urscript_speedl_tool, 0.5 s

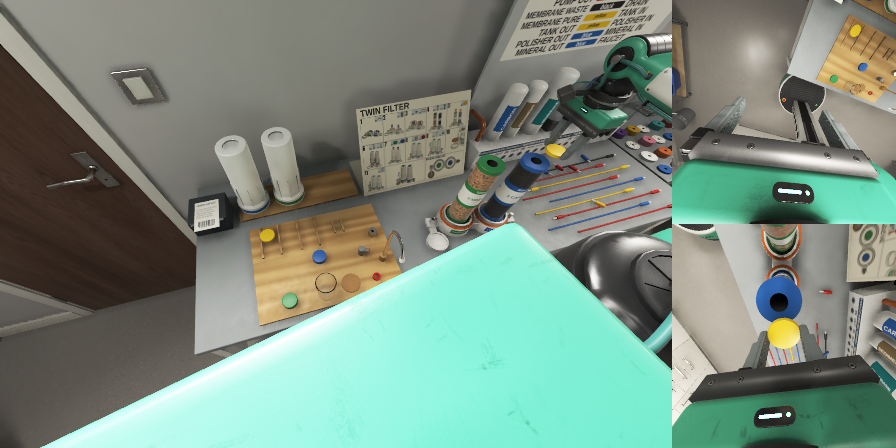R 564 436 515, 1 100 -1, -24 1 97, 45. L -421 201 117, 0 100 0, 90 0 43, 110. Base. Head -25 57. Camera 750, 0 84 55, 100 0 0

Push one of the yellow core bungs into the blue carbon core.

speedl(in_tool([0.004, 0.000, -0.001, 0.00, 0.00, 0.00]), a=5) # right
rq_move(174) # right
speedl(in_tool([0.000, 0.000, 0.000, 0.00, 0.00, 0.00]), a=5) # left
rq_move(0) # left
set_base([0.000, 0.000, 0.000])
set_head([0.00, 0.00])
